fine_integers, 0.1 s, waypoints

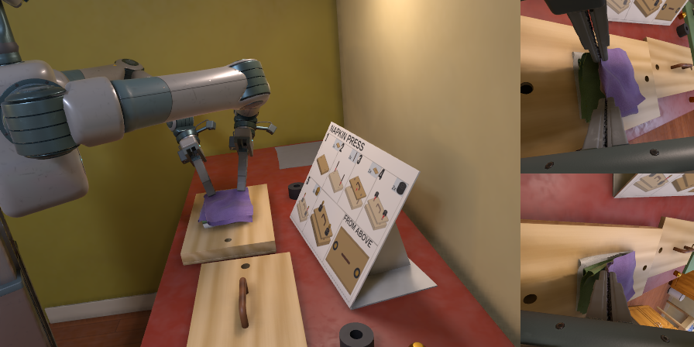R 536 -28 94, -46 -42 -78, -41 -68 60, 3. L 457 19 93, -5 -64 -77, -42 -69 60, 2. Base. Camera 31 -1024 565, 47 81 -36, 83 -54 -14
53589,-2750,9421,24142,-7523,-4441,293,45665,1921,9277,23883,-5429,1309,227,0,0,0

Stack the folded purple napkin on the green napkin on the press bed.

53967,-1880,7774,23460,-7301,-4556,0,46096,2764,7661,23125,-5112,1014,48,-5,1,1
